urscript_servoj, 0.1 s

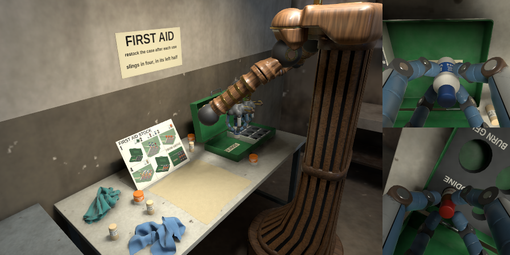R joints 69 69 -121 109 51 -75 -14, 541 -375 886, 5 -14 -99, 38 92 -11, 31, tips 0 -25 179, 25 0 178, 0 25 178, -25 0 178. L joints 38 52 -105 123 50 -99 36, 432 8 979, 0 0 -100, -62 79 0, 33, tips 0 27 179, 26 1 178, 0 -26 178, -27 1 178. Torso joints 529. Base. Camera -279 1429 1678, 56 -73 -40, -81 -59 -5
servoj([1.2023, 1.2129, -2.1153, 1.9074, 0.8902, -1.3049, -0.2424]) # right
rq_move(215) # right
set_thumb([0.000, -0.025, 0.179]) # right
set_index([0.025, 0.000, 0.178]) # right
set_middle([0.000, 0.025, 0.178]) # right
set_ring([-0.025, 0.000, 0.178]) # right
servoj([0.6569, 0.9067, -1.8400, 2.1503, 0.8752, -1.7312, 0.6200]) # left
rq_move(211) # left
set_thumb([0.000, 0.027, 0.179]) # left
set_index([0.026, 0.001, 0.178]) # left
set_middle([0.000, -0.026, 0.178]) # left
set_ring([-0.027, 0.001, 0.178]) # left
set_torso([0.529])
set_base([0.000, 0.000, 0.0000])

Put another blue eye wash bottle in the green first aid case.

rq_move(203) # right
set_thumb([0.000, -0.029, 0.179]) # right
set_index([0.030, 0.000, 0.179]) # right
set_middle([0.000, 0.031, 0.178]) # right
set_ring([-0.030, 0.000, 0.178]) # right
rq_move(231) # left
set_thumb([0.000, 0.012, 0.172]) # left
set_index([0.006, 0.003, 0.167]) # left
set_middle([0.000, -0.007, 0.169]) # left
set_ring([-0.009, 0.002, 0.169]) # left
set_base([0.000, 0.000, -0.0001])
